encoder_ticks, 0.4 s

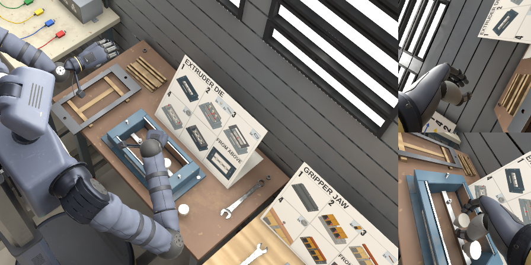R joints 29 35 -57 119 30 -67 22, 426 -36 919, 0 -1 -100, 73 69 0, 45, tips 17 16 124, 24 76 125, 6 75 125, -10 41 64, -21 40 58. L joints 61 78 -102 128 -47 -56 91, 518 316 1053, 79 21 -57, -60 43 -67, 20, tips 15 -29 124, 21 -64 125, 4 -64 125, -12 -65 121, -28 -66 109. Torso joints 800. Base. Camera -119 -780 2677, 36 34 -87, 76 -65 6
2376,2448,1398,3406,2395,1283,2300,45,17,16,124,24,76,125,6,75,125,-10,41,64,-21,40,58,2746,2932,882,3502,1510,1410,3086,20,15,-29,124,21,-64,125,4,-64,125,-12,-65,121,-28,-66,109,800,0,0,2048

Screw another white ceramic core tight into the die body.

2549,2472,1307,3234,2926,1349,1605,42,16,18,124,24,76,125,6,76,125,-10,40,66,-21,40,59,2746,2931,883,3502,1511,1409,3085,20,15,-29,124,21,-64,125,4,-64,125,-12,-65,121,-28,-66,109,800,0,0,2048
